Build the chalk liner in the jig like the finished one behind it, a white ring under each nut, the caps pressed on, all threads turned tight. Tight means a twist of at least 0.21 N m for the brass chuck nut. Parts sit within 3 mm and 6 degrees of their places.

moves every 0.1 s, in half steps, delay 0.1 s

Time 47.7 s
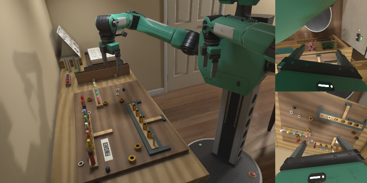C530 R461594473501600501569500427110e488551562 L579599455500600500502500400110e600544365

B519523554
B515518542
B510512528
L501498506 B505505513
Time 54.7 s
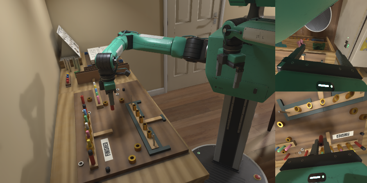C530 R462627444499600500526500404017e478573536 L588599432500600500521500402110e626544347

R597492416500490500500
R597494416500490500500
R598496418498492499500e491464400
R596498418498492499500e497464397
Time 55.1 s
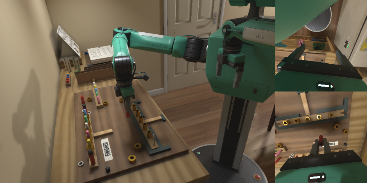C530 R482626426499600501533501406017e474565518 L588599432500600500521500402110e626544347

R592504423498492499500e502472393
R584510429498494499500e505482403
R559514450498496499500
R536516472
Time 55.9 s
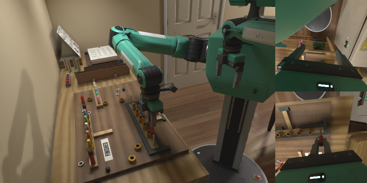C530 R506630404500600500539500408017e475558490 L588599432500600500521500402110e626544347

hold
hold
hold
R502498501
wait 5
R509506505
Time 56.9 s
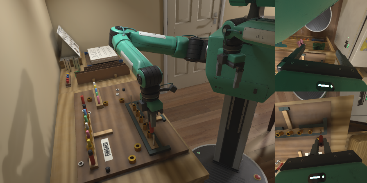C530 R506630404500600500539500408017e475558491 L588599432500600500521500402110e626544347

R513514506
R512518505
R506518502
R504516501
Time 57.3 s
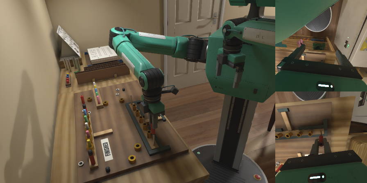C530 R507633405500600500539500408017e474559490 L588599432500600500521500402110e626544347

R503516500
R503524500
R502534501
R502542501e498514490
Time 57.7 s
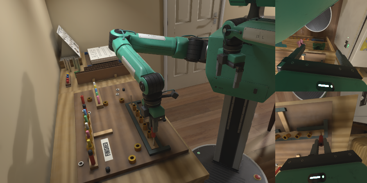C530 R507639405500600500539500408017e474562489 L588599432500600500521500402110e626544347

R503548500e499514486
R503544500
R503536500
R504524501
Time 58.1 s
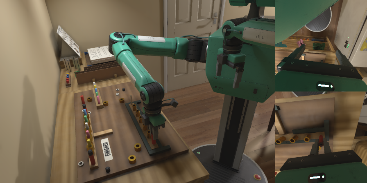C530 R507649405500600500539500408017e473565487 L588599432500600500521500402110e626544347

R503512500
R502504501
hold
hold
R504498501
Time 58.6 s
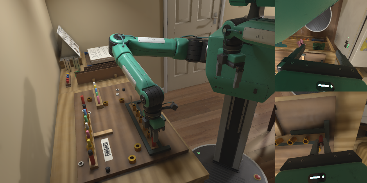C530 R507652405500600500539500408017e473567487 L588599432500600500521500402110e626544347

R504498501500500500510
hold
hold
hold
R502494501
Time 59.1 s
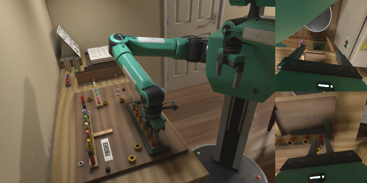C530 R507652405500600500539500408027e473567487 L588599432500600500521500402110e626544347

R502468501
R500440500
R486416491499498502500
R467412481500496500503e506466508
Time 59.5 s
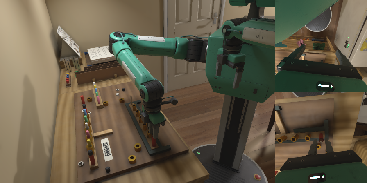C530 R507643405500600500539500408027e473565488 L588599432500600500521500402110e626544347

R435438462500494500500e506478492
R407476447500494500500e503498477
R395512439500494500500
R395534439500494500500
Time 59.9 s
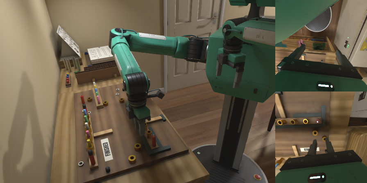C530 R490633396501600500543500410030e474560488 L588599432500600500521500402110e626544347

R398550442499492502500
R402560446500492503503
R411570451500494503500e510542434
R425572456499496502500
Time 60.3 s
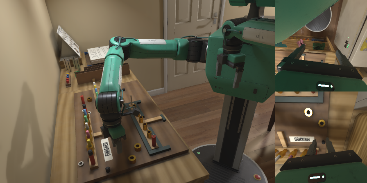C530 R468645384501600501548500412033e475568477 L588599432500600500521500402110e626544347

R450560469
R476544485
R493522496
R500506500
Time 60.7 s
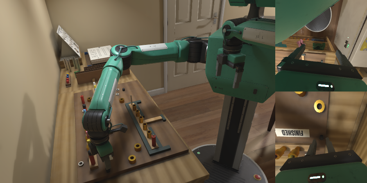C530 R458657379501600500549500413033e476575468 L588599432500600500521500402110e626544347

R503500500499498502500
hold
hold
R506508499
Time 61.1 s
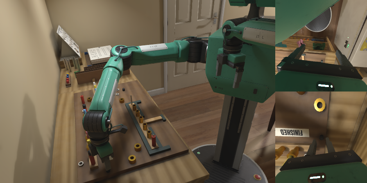C530 R457657379500600500550500413033e476576467 L588599432500600500521500402110e626544347

R508520499
R507526498
R504524498
R503516500
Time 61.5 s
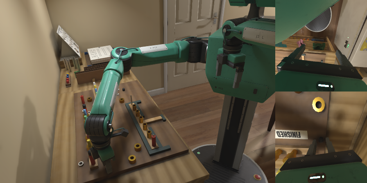C530 R458662378500600500550500413033e476578466 L588599432500600500521500402110e626544347

R503508500500500500480
hold
hold
hold
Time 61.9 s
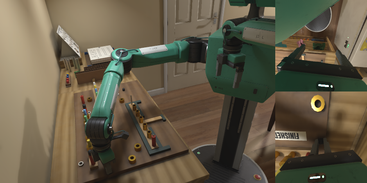C530 R458664378500600500550500413017e477580466 L588599432500600500521500402110e626544347

R505494504
R517476511
R533456519
R560440534
R581432546e491452549
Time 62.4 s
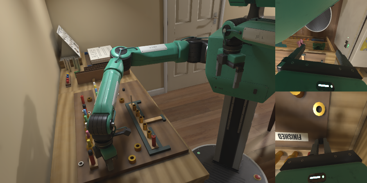C530 R461660380500600500550500413017e476577469 L588599432500600500521500402110e626544347

R593434553502498501500
R599438556503496500500
R601444557501496498500
R602450558
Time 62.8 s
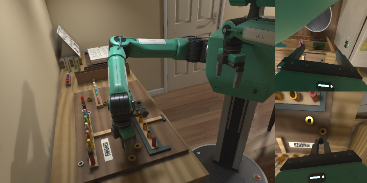C530 R480646390499600500551500414017e474567481 L588599432500600500521500402110e626544347

R599460556501498498500e501474527
R592472552e502478520
R566492536e501492508
R539510519
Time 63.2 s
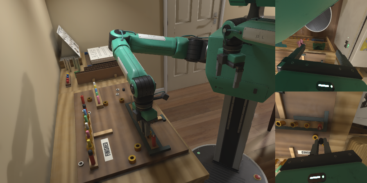C530 R501637402499600500552500415017e474562489 L588599432500600500521500402110e626544347

R518510507
R506502502500498500500
hold
hold
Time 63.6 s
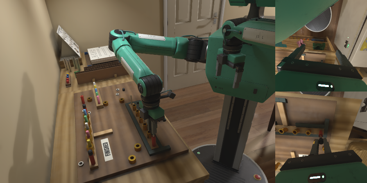C530 R506639404500600500553500415017e474562489 L588599432500600500521500402110e626544347

hold
hold
hold
R507506504
R511512506
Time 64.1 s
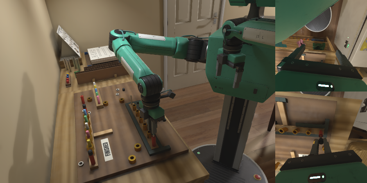C530 R506639404500600500553500415017e474562489 L588599432500600500521500402110e626544347

R507514504
R504514501
R504512501
R504512501
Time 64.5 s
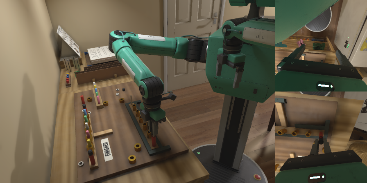C530 R507642405500600500553500415017e474563489 L588599432500600500521500402110e626544347

R503510500
R502508501
R502504501
hold
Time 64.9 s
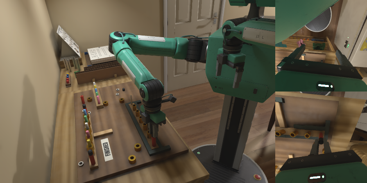C530 R507645405500600500553500415017e473564488 L588599432500600500521500402110e626544347

hold
R503500500500500500510
R503500500500500500508
hold
